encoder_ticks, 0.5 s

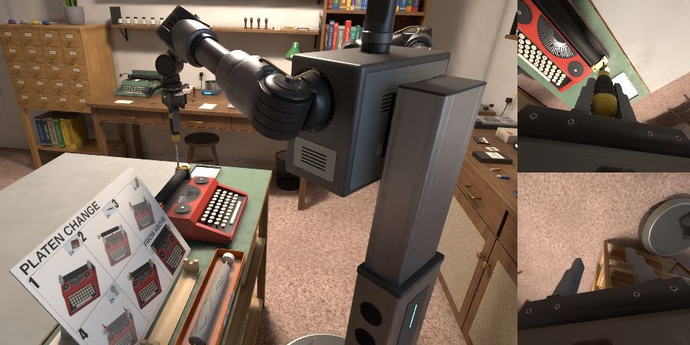R joints 113 64 -121 101 -78 8 55, 468 -495 1021, 0 0 -100, -94 34 0, 68. L joints 109 3 -134 53 -66 40 -139, 673 183 1076, 0 1 -100, 98 -18 0, 29. Torso joints 805. Base. Camera -406 723 1472, 68 -59 -44, -65 -76 2
3329,2771,673,3192,1163,2138,2677,68,3293,2087,525,2655,1296,2505,463,29,805,0,0,2048

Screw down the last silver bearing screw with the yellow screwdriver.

3329,2770,673,3192,1163,2138,2678,68,3285,2089,561,2625,1247,2493,593,0,805,0,0,2048
